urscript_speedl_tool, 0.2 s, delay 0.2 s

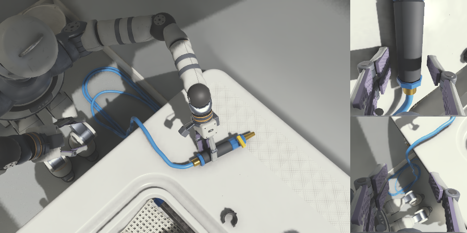R -221 906 363, 48 73 48, 21 44 -87, 62. L 165 1123 401, 23 87 -44, 41 -49 -77, 56. Camera 1960, 4 90 42, 100 -5 0

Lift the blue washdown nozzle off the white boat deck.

speedl(in_tool([0.000, 0.000, 0.000, 0.00, 0.00, 0.00]), a=5) # right
rq_move(124) # right
speedl(in_tool([0.001, -0.001, 0.001, -0.03, 0.01, 0.00]), a=5) # left
rq_move(136) # left
